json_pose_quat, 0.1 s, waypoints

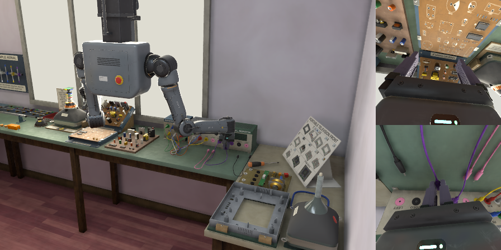R 444 -472 49, 38 11 -92, -30 95 -1, 13. L 336 439 184, 39 -1 -92, 2 100 0, 94. Base. Camera -1500 -1006 887, 87 36 -33, 38 -92 0
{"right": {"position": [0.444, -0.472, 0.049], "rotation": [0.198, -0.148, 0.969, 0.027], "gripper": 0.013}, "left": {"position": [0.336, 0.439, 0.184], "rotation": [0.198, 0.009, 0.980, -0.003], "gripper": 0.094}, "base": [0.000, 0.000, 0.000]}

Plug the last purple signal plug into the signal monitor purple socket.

{"right": {"position": [0.447, -0.474, 0.067], "rotation": [0.198, -0.135, 0.971, 0.025], "gripper": 0.000}, "left": {"position": [0.337, 0.439, 0.184]}, "base": [0.000, 0.000, 0.001]}
